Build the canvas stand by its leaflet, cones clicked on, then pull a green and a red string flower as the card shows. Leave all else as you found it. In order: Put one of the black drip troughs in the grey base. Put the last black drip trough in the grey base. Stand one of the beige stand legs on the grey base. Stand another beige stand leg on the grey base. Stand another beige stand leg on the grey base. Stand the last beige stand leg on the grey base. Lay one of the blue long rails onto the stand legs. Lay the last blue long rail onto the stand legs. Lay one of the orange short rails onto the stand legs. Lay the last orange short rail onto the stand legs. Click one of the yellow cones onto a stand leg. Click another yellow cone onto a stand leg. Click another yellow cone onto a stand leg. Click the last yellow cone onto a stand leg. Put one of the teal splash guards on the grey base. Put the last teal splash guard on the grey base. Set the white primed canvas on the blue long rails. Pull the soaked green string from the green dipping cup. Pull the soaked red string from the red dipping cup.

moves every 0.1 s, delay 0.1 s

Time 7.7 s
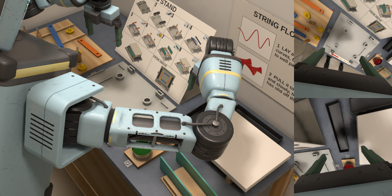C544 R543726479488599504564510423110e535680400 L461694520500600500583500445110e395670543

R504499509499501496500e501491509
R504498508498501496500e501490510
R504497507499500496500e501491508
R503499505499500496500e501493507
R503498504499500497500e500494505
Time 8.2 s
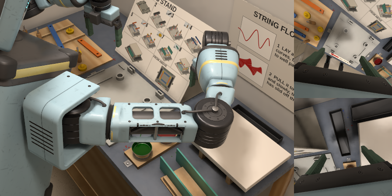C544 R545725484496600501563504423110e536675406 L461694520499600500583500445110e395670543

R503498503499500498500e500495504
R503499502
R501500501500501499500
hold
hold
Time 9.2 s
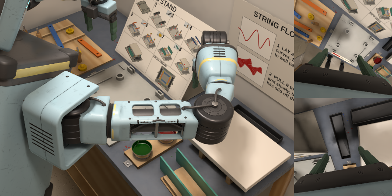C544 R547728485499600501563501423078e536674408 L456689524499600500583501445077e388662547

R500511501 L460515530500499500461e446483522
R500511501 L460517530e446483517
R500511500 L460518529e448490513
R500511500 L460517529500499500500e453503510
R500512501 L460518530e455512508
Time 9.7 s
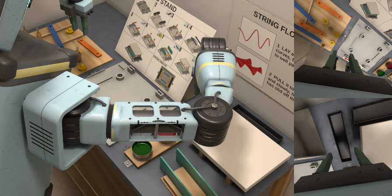C544 R547734485499600501563501423068e536676408 L434698540500600500584500446038e359656556

R501514501 L460520530500499501500e457513505
R501519500 L460519529500499501500
R500525500500499500500 L460518529
R499525500 L460519529
R500520500500500500477 L462519529500499500500
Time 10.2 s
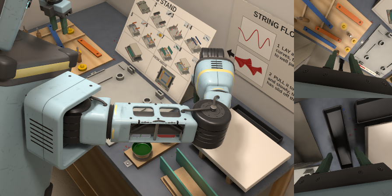C544 R547744485499600500564501423068e536679409 L414708555499600500585500447038e340662557

R501511500 L465523526
R500501499 L471527521500499501500e474508494
R498487499 L483525513
R495475497 L494520505
R484469490e502485486 L499511501
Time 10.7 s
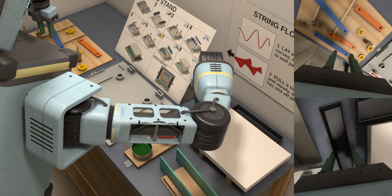C544 R546744485499600500564501423049e536680409 L399721566499600499586500448038e324668554

R471472482500500500494
R462482476500501500500
R457494473
R454500474 L500500500
R453500478
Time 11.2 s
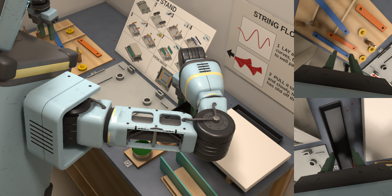C544 R528734474500600501563501422049e536675397 L399723566499600499586501448038e323669554

R450499487499501500500
R449499498e502501513
R449500510e503501529
R451500519500500501500
R455500526
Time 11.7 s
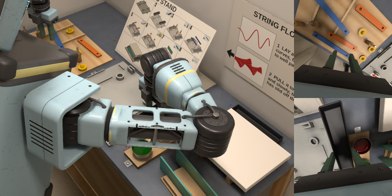C544 R501734472500600500562500422049e536676400 L399723566499600500586501448038e323669554

R457500531
R460499535500501500500
R463499537
R465499539e483504552
R466499540e479501551
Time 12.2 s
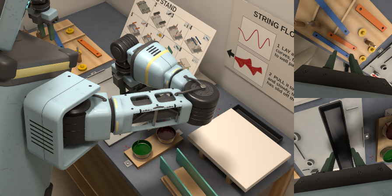C544 R478733490500600500562500421049e532681430 L399723566499600500586501448038e323669554

R467500541e476500548
R467500541e474502544
R467499541501501501500e471501542
R467499541e468500540
R468499540e466499537
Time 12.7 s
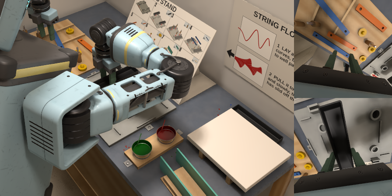C544 R460733512499600500561500421049e518681456 L399723566499600500586501448038e323669554

R469501538e466498533
R475507531e470502525
R483514522
R491518512
R497518505
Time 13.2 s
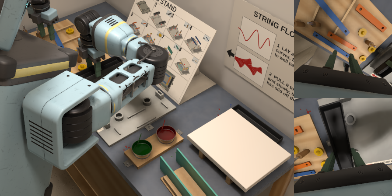C544 R446737529499600500561500421049e501682472 L399723566499600500586501448038e323669554

R500510501
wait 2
R500500500
hold
R501500501500500499500
R503500502
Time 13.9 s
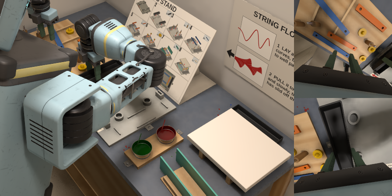C544 R446741530499600500561501421049e499685473 L399723566499600500586501448038e323669554

R502501502
R501503501
R500504500
R500504499
R500504499
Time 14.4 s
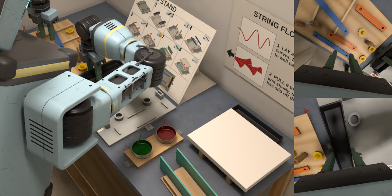C544 R447742530500600500561500421049e499685473 L399723566499600500586501448038e323669554

R500504500
R500505500
R500506500
hold
hold
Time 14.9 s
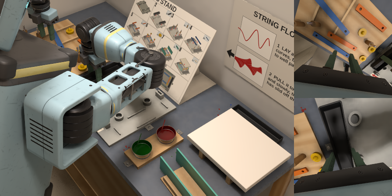C544 R447745530500600500561500421049e499687473 L399723566499600500586501448038e323669554

R500502500499500500513
hold
hold
hold
R500497500
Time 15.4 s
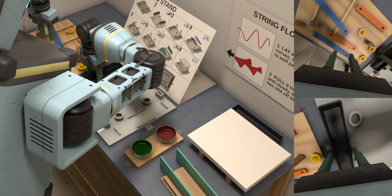C544 R447745530500600500561500421062e498687473 L399723566499600500586501448038e323669554

R500486500
R503474497500499500500
R513471487500495500500e517483492
R525475477499491500500e528484482
R535485468498488500500e534491473
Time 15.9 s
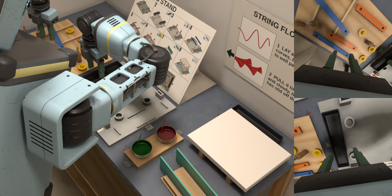C544 R451735526500600500565500424062e502682471 L399723566499600499586501448038e323669554

R539495464497487500500e535497467
R540499463497486500500e534498463
R539499464498486501500e531496462
R539499464498486500500
R540499463497486500500
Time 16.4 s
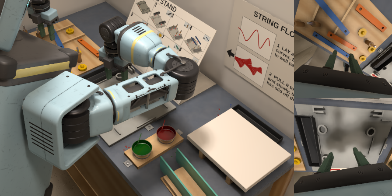C544 R472732507500600496582498443062e521679453 L399723566499600499586501448038e323669554

R541499464497486500500
R542499465497486500500
R544499467497485500500
R545499470497484500500
R547499474497483500500e509491462
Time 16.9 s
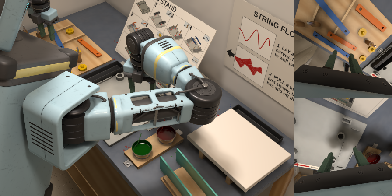C544 R495731488502600491595496468062e533677428 L399723566499600500586501448038e323669554

R549499478497483500500
R550498483497482500500
R550499487497482500500
R551499493497482500500
R551499498497481500500
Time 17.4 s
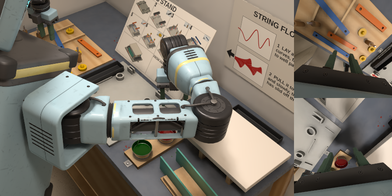C544 R523731478504599487600496501062e536674410 L399723566499600500586501448038e323669554

R550498505497481500500
R549498510497482500500e500493513
R549498514497481500500e499493520
R550498516497481499500
R549499516497481499500
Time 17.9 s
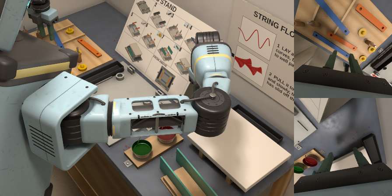C544 R551730482508598483593498536062e536672413 L399723566499600500586501448038e323669554

R548501516498482500500
R541506514498484500500
R531512511498487499500
R518517507499492499500
R508518504
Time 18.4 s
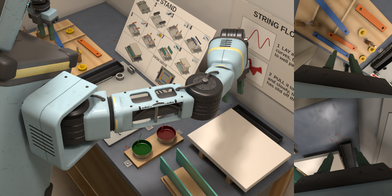C544 R572733489512598482579501561062e533673428 L399723566499600500586501448038e323669554

R503512502
hold
R499500501
hold
hold
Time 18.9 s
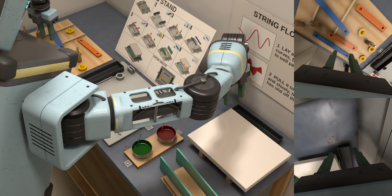C544 R573737490513598482579500562062e532675430 L399723566499600500586501448038e323669554

hold
R501507502499500499500
R502515503498499498500
R502520501
R503522497
R503520496
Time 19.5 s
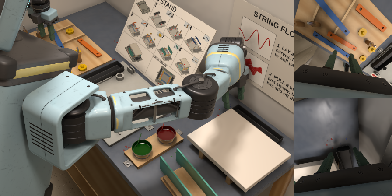C544 R574743490515597481578500562062e531678432 L399723566499600500586501448038e323669554

R503517497
R502509498
R500503499
hold
R500500500500500500479
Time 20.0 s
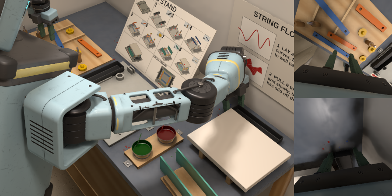C544 R575750489515597481578500562062e531681432 L399723566499600500586501448038e323669554

hold
hold
hold
R500498500
R498490502e501492501
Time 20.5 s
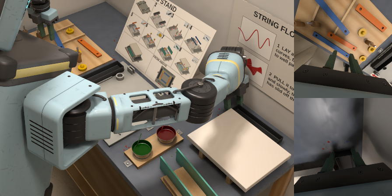C544 R575750489515597481578500562049e531681432 L399723566499600500586501448038e323669554

R497479503
R498470503
R499466502
R499469501
R500478500
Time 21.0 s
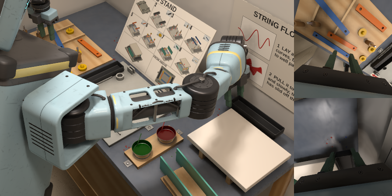C544 R574738490515597481578500562049e532675431 L399723566499600500586501448038e323669554

R500489500
R500497500
hold
hold
R493499495499505500500
R486498490499510500500
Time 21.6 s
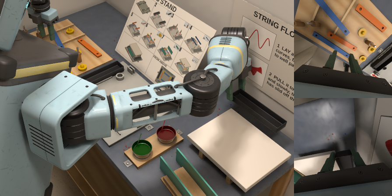C544 R574732490515597481578500562049e532673431 L399723566499600500586501448038e323669554

R480498485500513500500
R476498483500516500500e506497478
R474498482500517500500
R474498482500517501500
R474498484499518501500
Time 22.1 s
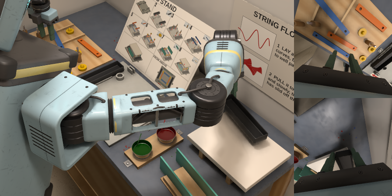C544 R562731481510597478593499537049e535672418 L399723566499600500586501448038e323669554

R474498486499518500500
R475499488500517500500
R476499490500517501500
R477498493499517501500
R476498495499517501500
